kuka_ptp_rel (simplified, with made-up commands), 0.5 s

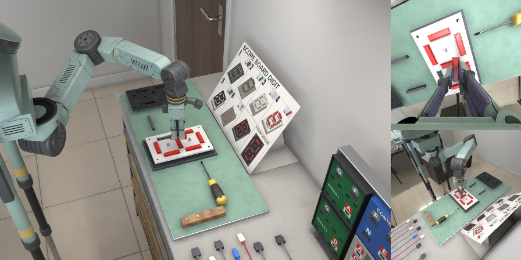R joints -56 109 78 112 68 93 -39, 657 -33 108, 1 0 -100, -34 -94 0, 11. Torso joints 617. Base. Camera 333 -1082 1115, 26 69 -67, 94 -34 0

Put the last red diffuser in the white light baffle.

PTP_REL {A1 -9.68, A2 -1.78, A3 1.27, A4 7.39, A5 2.24, A6 -2.72, A7 -12.84}
GRIP(7.7)
SET_torso({t1 1.2})
